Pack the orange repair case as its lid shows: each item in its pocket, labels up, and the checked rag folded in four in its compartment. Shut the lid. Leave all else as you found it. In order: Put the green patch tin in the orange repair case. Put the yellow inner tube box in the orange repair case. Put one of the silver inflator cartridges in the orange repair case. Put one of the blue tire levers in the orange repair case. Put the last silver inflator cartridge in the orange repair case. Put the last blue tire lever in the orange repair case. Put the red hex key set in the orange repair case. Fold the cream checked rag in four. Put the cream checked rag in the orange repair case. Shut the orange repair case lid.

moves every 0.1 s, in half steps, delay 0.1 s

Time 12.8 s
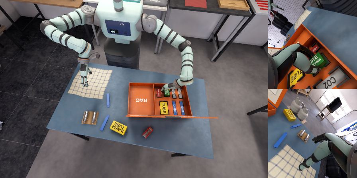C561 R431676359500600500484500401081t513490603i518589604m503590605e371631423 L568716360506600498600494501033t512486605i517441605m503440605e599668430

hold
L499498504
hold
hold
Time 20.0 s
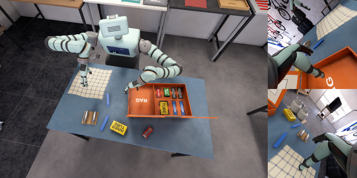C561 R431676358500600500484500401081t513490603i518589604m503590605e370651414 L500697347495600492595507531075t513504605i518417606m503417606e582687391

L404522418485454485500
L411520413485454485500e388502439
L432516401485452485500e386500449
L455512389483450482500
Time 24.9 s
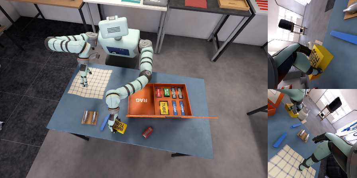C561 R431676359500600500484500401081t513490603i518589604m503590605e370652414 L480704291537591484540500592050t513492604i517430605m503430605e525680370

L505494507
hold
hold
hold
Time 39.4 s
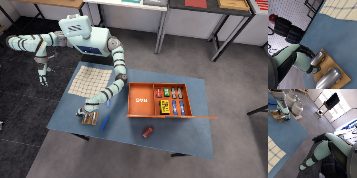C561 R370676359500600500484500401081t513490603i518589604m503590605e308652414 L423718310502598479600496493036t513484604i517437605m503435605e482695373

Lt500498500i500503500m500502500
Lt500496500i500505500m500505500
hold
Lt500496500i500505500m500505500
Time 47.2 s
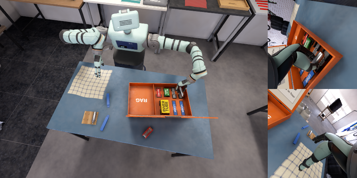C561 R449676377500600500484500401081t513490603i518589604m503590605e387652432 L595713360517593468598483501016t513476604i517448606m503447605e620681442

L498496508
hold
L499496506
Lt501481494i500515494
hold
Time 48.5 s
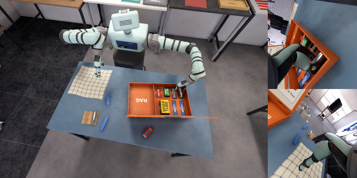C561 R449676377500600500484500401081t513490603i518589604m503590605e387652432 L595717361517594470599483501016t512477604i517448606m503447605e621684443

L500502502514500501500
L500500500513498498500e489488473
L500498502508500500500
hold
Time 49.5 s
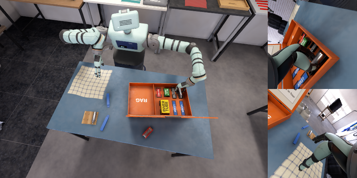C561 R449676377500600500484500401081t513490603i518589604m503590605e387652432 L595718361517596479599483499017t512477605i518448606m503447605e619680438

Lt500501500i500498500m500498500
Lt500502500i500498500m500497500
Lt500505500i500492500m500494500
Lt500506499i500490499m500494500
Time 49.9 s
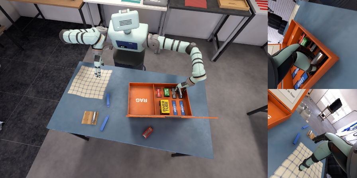C561 R449676377500600500484500401081t513490603i518589604m503590605e387652432 L595718360517596479599483499022t512480605i518446605m503444605e619680438

Lt501503499i500489499
Lt501500500i500491500
hold
L501486504
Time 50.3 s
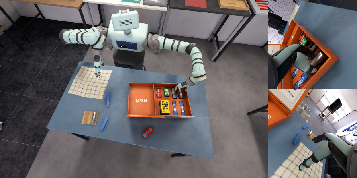C561 R449676377500600500484500401081t513490603i518589604m503590605e387652432 L595718360517596479599483499032t513484604i517438604m503439605e619680438

L503474505
L499460506i500502500
L491450504t500503500i500500501m500496500
L463444501500498500500t500506500i500498500m500493500
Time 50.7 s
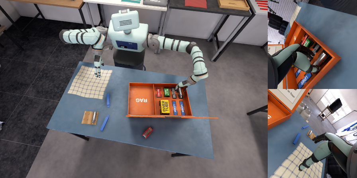C561 R449676377500600500484500401081t513490603i518589604m503590605e387652432 L595712360517596479599483499033t513483605i517435605m503439605e618678438

L431446497502496502500
L404466491503496505500
L385488485505496505500
L378496486505496505500
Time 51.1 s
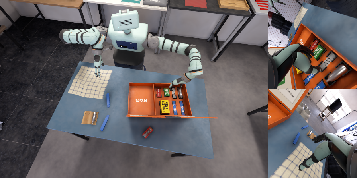C561 R449676377500600500484500401081t513490603i518589604m503590605e387652432 L579704359516597482599484502043t513488605i517433605m503432605e616679432

L376496486505496507500
L376496486503496507500
L376496486503496507500
L376498488505496507500
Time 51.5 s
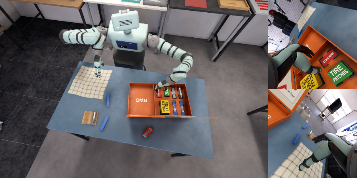C561 R449676377500600500484500401081t513490603i518589604m503590605e387652432 L552704355513598486599487504044t513489605i517433605m503432605e607685417

L376498486505496507500
L378498486503496507500
L378498486503496507500
L378500486503496507500
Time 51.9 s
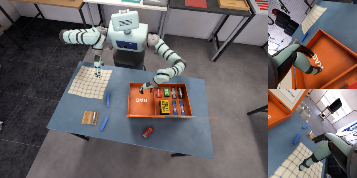C561 R449676377500600500484500401081t513490603i518589604m503590605e387652432 L525703351510599490599491507044t513489605i517433605m503432605e592688403

L376500486503496507500
L376498486505496507500
L378500486505496507500
L378500486503494507500
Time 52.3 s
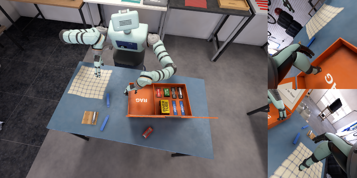C561 R449676377500600500484500401081t513490603i518589604m503590605e387652432 L498703348506600495599494509044t513489605i517433605m503432605e573688393

L378500486503494507500
L378500486503496507500
L385504485503496507500
L402522489501496506500
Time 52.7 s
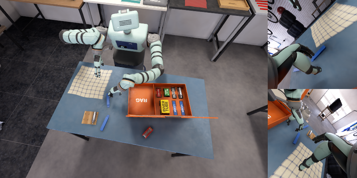C561 R449676377500600500484500401081t513490603i518589604m503590605e387652432 L471703344503600498599497512044t513489605i517433605m503432605e549686388

L424540491501496504500
L458546496
L486544499
L500526500
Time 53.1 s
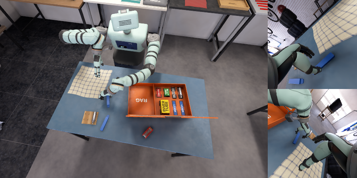C561 R448676377500600500484500401081t513490603i518589604m503590605e387652432 L457712343502600500599498514044t513489605i517433605m503432605e532686390

hold
L504500503
hold
hold
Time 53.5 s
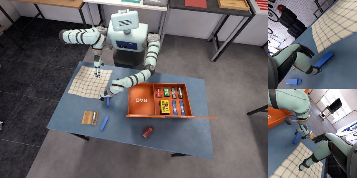C561 R449676377500600500484500401081t513490603i518589604m503590605e387652432 L457714342501600500599499514044t513489605i517433605m503432605e533689390

hold
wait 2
L504496501
hold
L504498503
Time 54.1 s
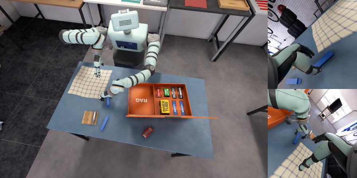C561 R449676377500600500484500401081t513490603i518589604m503590605e387652432 L457714342501600500599499514044t513489605i517433605m503432605e533689390

hold
hold
L503508505500500502500t500496500i500503500m500503500
L505522507t500495500i500505500m500505500
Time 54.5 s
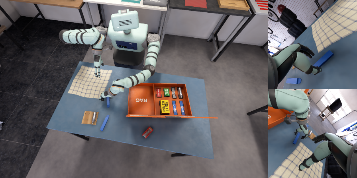C561 R449676377500600500484500401081t513490603i518589604m503590605e387652432 L457714342501600500599499514044t513489605i517433605m503432605e533689390

L505524507500500502500t500497500i500501500m500501500
L503520507t500492499i500504500m500502500
L503510507t500498500i500501500
Lt500492499i500505500m500504500
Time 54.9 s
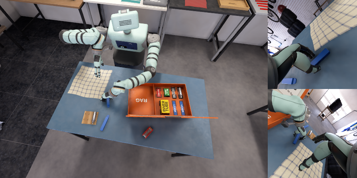C561 R449676377500600500484500401081t513490603i518589604m503590605e387652432 L458720343500600500599501514034t513482604i517437605m503435605e535693390

L502496502t500502500i501500500m500501500
Lt500499500i500501500m500502500
Lt500498500i500504500m500505500
hold
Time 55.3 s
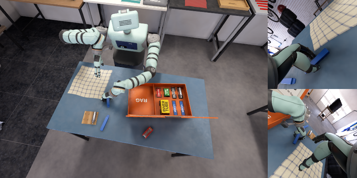C561 R449676377500600500484500401081t513490603i518589604m503590605e387652432 L458720343500600500599500514030t513481604i518438605m503438605e535694390

Lt500497500i500504500m500505500
Lt500497500i500504500m500505500
Lt500497500i500504500m500505500
Lt500497500i500504500m500505500
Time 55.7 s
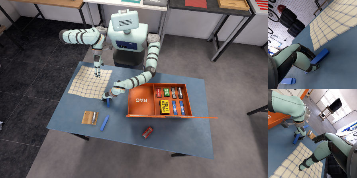C561 R449676377500600500484500401081t513490603i518589604m503590605e387652432 L458720343500600500599500514020t513477604i518444605m503445605e535694390

Lt500499500i500504500m500505500
Lt500501500i500501500m500501500
Lt500493498i500503499m500502499
Lt501485496i500507498m500503498
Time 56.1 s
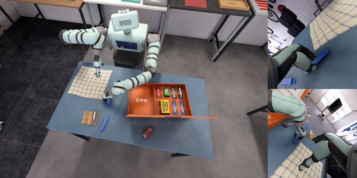C561 R449676377500600500484500401081t513490603i518589604m503590605e387652432 L458720343500600500599500514018t513478604i518447605m503447606e535694390

Lt501480493i500510496m501506497
L502494502t501482494
L502476502i499512496m501507497
L503456505
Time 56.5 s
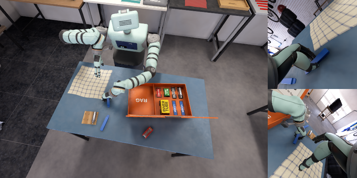C561 R449676377500600500484500401081t513490603i518589604m503590605e387652432 L458719343500600500599500514015t513475604i518447605m504447605e535693390

L503438505
L502426502i499511496
L502428502
L503436505
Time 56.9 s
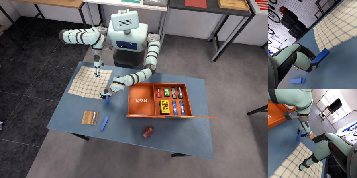C561 R449676377500600500484500401081t513490603i518589604m503590605e387652432 L458706343500600500599501514015t513475604i517447605m504447605e534686390

L504446509
L504454519
L509466547
L514480574
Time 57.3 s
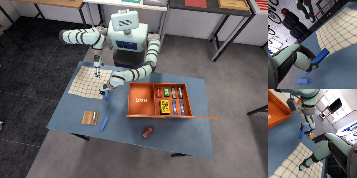C561 R449676377500600500484500401081t513490603i518589604m503590605e387652432 L458695346500600499599501515015t513475604i517448605m504447605e533680390

L516492583
L515500578
L510514555
L506522530
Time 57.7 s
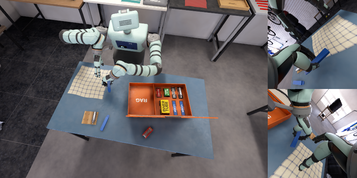C561 R449676377500600500484500401081t513490603i518589604m503590605e387652432 L461695362499600498599501515015t513475604i517448605m504447605e544682389

L504516513
L501504506
hold
hold
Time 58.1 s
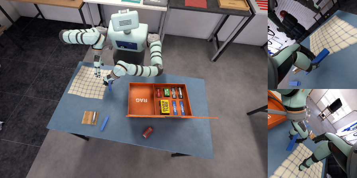C561 R449676377500600500484500401081t513490603i518589604m503590605e387652432 L461698364500600499599501515015t513475604i517448605m504447605e547685388

B500501500
B504506500
B510516500
B516528500
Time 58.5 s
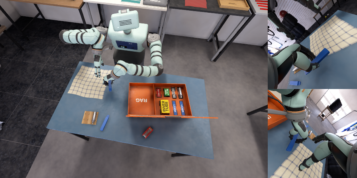C561 R449676376500600500484500401081t513490603i518589604m503590605e388652431 L462697364500600499599500514015t513475604i517448605m504447605e548685388

B522538501
B527545501
B530550500
B531552500
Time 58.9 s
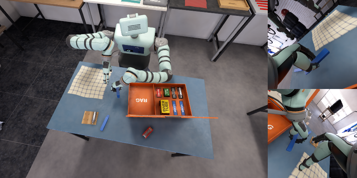C561 R467676362500600500484500401081t513490603i518589604m503590605e403652419 L479698350499600500599501515015t513475604i517448605m504447605e562685376

B531551501
B529548501
Lt502483494 B524542500
L499496506500500500500 B519534500
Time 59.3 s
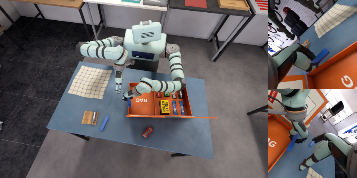C561 R486676346500600500484500401081t513490603i518589604m503590605e422652403 L499698333499600500599501515015t513475604i517448605m504447605e582685360

L496494507 B514523501
B507511500
hold
hold
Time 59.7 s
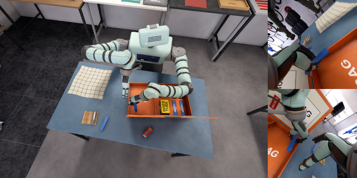C561 R494676340500600500484500401081t513490603i518589604m503590605e432652395 L507698327499600500599501515015t513475604i517447605m504447605e591685352

hold
hold
hold
hold
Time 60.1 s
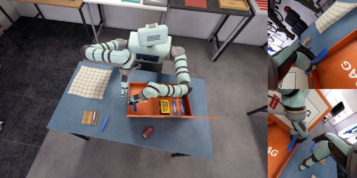C561 R493676340500600500484500401081t513490603i518589604m503590605e432652395 L506698328499600500599501515015t513475604i517447605m504447605e591685352

hold
hold
hold
L522498502500502498500
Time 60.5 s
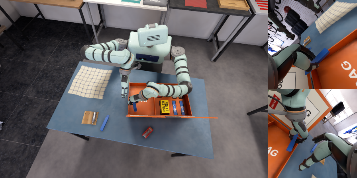C561 R493676340500600500484500401081t513490603i518589604m503590605e432652395 L506698328499600500599501515015t513475604i517447605m504447605e591685352

L544500503
L567500501499504496500
L585502503499506494500
L597502503500506492500
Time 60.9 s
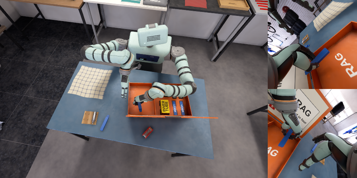C561 R493676340500600500484500401081t513490603i518589604m503590605e432652395 L517698328502600499599498512015t513475604i517447605m504447605e598686352

L604502502500506490500
L604502502500506490500
L604502502500506492500
L604502502500506492500
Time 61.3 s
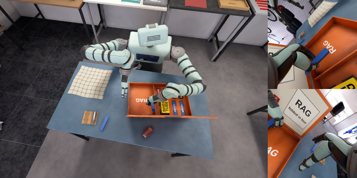C561 R493676340500600500484500401081t513490603i518589604m503590605e432652395 L539700328508600498599492508015t513475604i517447605m504447605e616686356

L604502502502506490500
L606504502502506490500
L606502502500506490500
L604502502500506490500e552500537
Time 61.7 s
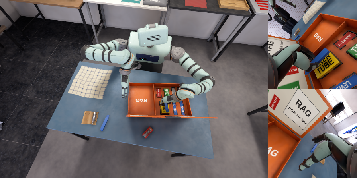C561 R493676340500600500484500401081t513490603i518589604m503590605e432652395 L562701328513599497599487504015t513475604i517447605m504447605e632685364

L604504502500506490500
L602508502500506490500
L598516501500506490500
L577534501500504492500
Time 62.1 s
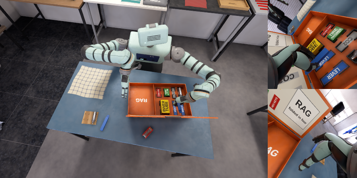C561 R493676340500600500484500401081t513490603i518589604m503590605e432652395 L585703328520598495598480499015t513475604i517447605m504447605e645684374

L553550502
L526550503500502498500
L510538502500502498500
L502518502
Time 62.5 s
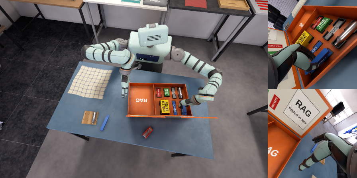C561 R493676340500600500484500401081t513490603i518589604m503590605e432652395 L595714328522597495598478497015t513475604i517447605m504447605e651687381

hold
hold
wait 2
L496498501
hold
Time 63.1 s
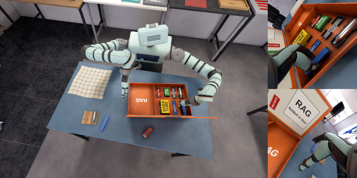C561 R493676340500600500484500401081t513490603i518589604m503590605e432652395 L595715328522597495597477497015t513475604i517447605m504447605e652688381

hold
hold
L497498504500502500500
L497502504502504500500
L497506504
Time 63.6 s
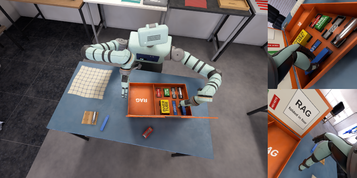C561 R493676340500600500484500401081t513490603i518589604m503590605e432652395 L595716328522597495597478496015t513475604i517447605m504447605e651688381

L499506504
L499502506
L498498508502500498500
L499498504506498499500
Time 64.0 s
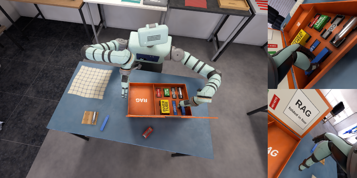C561 R493676340500600500484500401081t513490603i518589604m503590605e432652395 L594717328522597496597478495015t513475604i517447605m504447605e651689381

L498500502508498500500
L496500501506498499500
L494498501504500503500
L500498500500500518500
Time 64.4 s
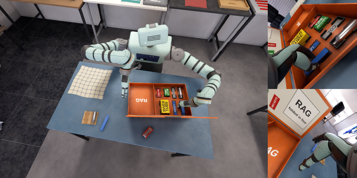C561 R493676340500600500484500401081t513490603i518589604m503590605e432652395 L594718329523597501597477495015t513475604i517447605m504447605e650689380

L506500501499500535500
L508502502500500533500
L506502501500500520500t501482494i501510497m499506498
hold
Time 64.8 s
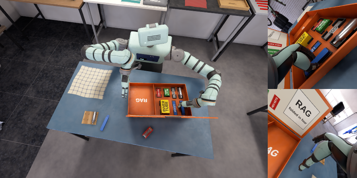C561 R493676340500600500484500401081t513490603i518589604m503590605e432652395 L594719328504600501600496495015t514475604i517448605m504448605e653692384

hold
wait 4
L499498504
hold
hold
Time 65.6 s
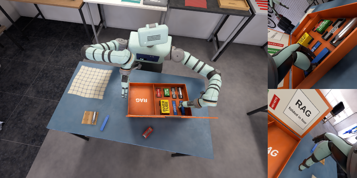C561 R493676340500600500484500401081t513490603i518589604m503590605e432652395 L595719328500600501600500495015t513475604i519448605m503448605e654693384

Lt501486496i499507498m500504499
Lt500495499i500502499m500501499
Lt500501500i500499500m500499500
Lt500501500i500499500m500499500
Lt500502500i500498500m500498500
Lt500502500i500498500m500497500
Lt500505500i500495500m500494500
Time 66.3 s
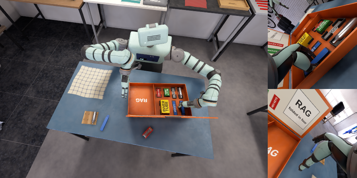C561 R493676340500600500484500401081t513490603i518589604m503590605e432652395 L595719328500600501600500495019t513478604i519445605m502446605e654693384

Lt500504500
Lt500502500i499497500m501496500
Li499498500
Lt499501500
